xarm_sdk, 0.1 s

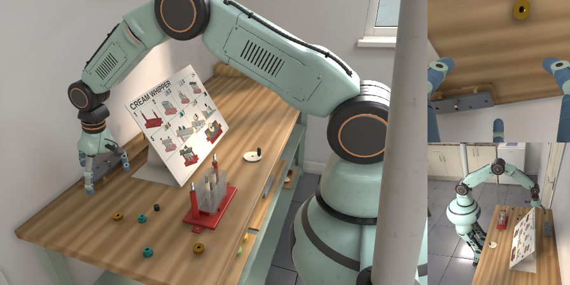R 646 24 921, 17 0 -99, 64 76 11, 132, tips 0 -74 147, 64 37 147, -64 36 146. Base. Camera 10 571 1421, 38 -79 -49, -91 -40 -7
arm.set_servo_cartesian([646.1, 24.5, 921.1, 173.4, 7.2, 139.2])
arm.set_gripper_position(788)
arm.move_thumb(0.0, -73.9, 146.6)
arm.move_index(64.1, 36.6, 146.9)
arm.move_middle(-64.1, 36.5, 146.4)
base.move(0.0, 0.0, 0.0)

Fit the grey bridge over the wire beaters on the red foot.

arm.set_servo_cartesian([679.0, -6.1, 910.0, 174.1, 5.8, 130.7])
arm.set_gripper_position(789)
arm.move_thumb(0.0, -73.2, 147.0)
arm.move_index(64.5, 36.8, 146.4)
arm.move_middle(-64.4, 36.6, 146.3)
base.move(0.0, -0.2, 0.0)
